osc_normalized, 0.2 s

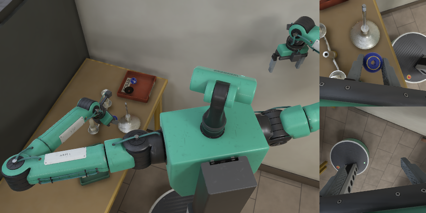R 354 -415 1232, 0 0 -100, 0 -100 0, 110. L 393 344 982, 24 -40 -89, -86 -51 0, 36. Base. Camera -460 257 2207, 58 -9 -81, -17 -98 -1

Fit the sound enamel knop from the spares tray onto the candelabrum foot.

[0.000, 0.000, 0.000, 0.000, 0.000, 0.000, -1.00, 0.228, -0.200, 0.113, -0.013, -0.001, 0.114, 0.45, 0.000, 0.000, 0.000]
